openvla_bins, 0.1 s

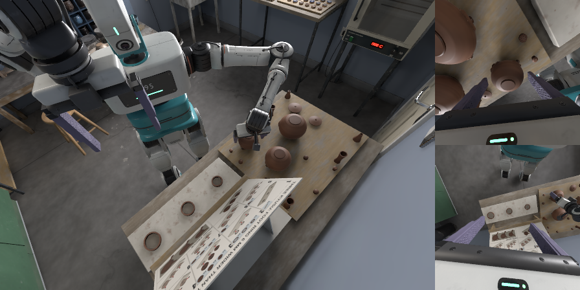R -206 -25 442, 9 54 84, 93 -35 13, 128. L 145 -33 911, 4 21 98, -99 16 0, 114. Base. Camera 836, -9 -54 -84

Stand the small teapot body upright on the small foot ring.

128 128 128 128 128 128 255 128 130 132 128 128 128 227 128 128 128
